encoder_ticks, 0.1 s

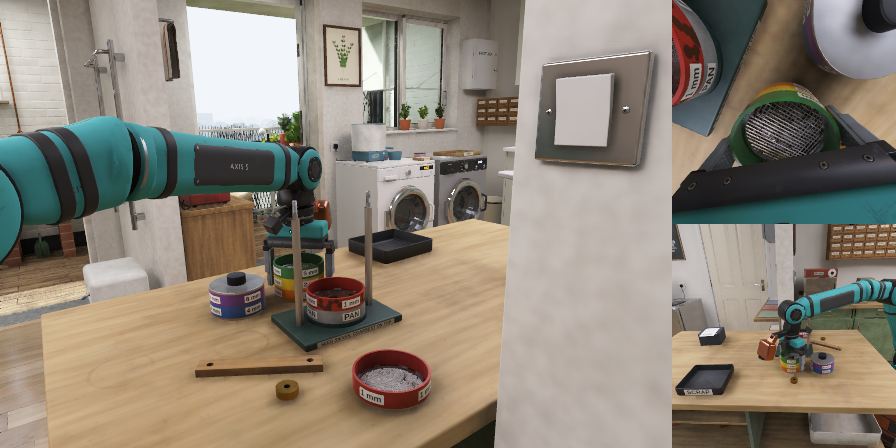R joints -7 30 67 0 83 -16, 943 116 30, 0 0 -100, -40 92 0, 110. Base. Camera 324 -435 342, 78 58 -23, 59 -81 -2
1963,2389,2812,2049,2989,1866,110,0,0,2048

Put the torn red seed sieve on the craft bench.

1963,2389,2762,2049,3040,1866,110,0,0,2048
